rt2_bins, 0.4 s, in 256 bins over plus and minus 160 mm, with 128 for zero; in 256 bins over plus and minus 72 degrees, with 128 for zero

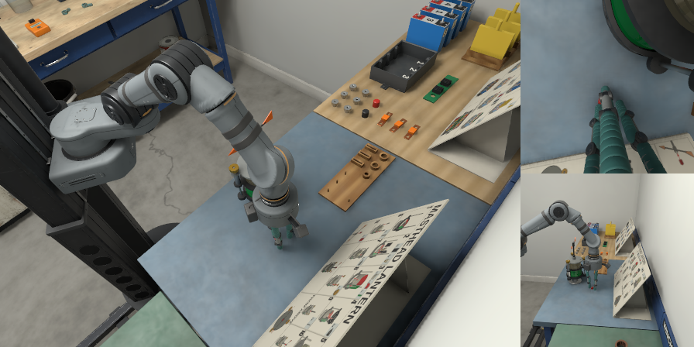R 481 -345 854, 0 0 -100, 45 89 0, 30. Base. Camera 411 -763 1667, 7 62 -78, 96 -26 -12

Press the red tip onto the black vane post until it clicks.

0 128 128 129 128 128 128 255 128 128 128
